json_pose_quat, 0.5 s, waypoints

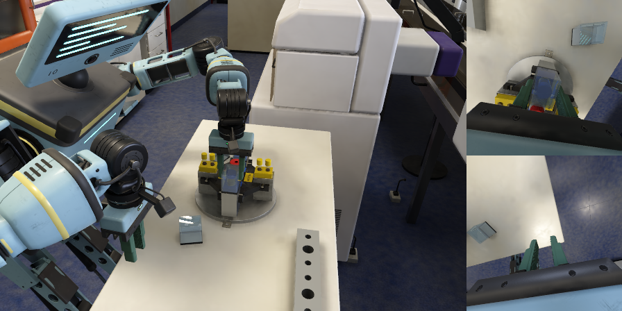R 381 -315 193, 0 0 -100, -6 -100 0, 25. L 496 51 140, 0 0 -100, -100 -1 0, 43. Base. Camera 657 -808 727, -15 84 -52, 98 19 1
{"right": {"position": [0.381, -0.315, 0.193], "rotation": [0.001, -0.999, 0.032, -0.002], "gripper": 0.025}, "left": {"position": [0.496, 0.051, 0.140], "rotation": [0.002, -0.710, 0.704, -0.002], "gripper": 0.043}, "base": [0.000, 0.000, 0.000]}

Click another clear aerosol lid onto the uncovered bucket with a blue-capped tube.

{"right": {"position": [0.382, -0.315, 0.194]}, "left": {"position": [0.497, 0.050, 0.147], "rotation": [0.004, -0.710, 0.704, -0.002], "gripper": 0.033}}
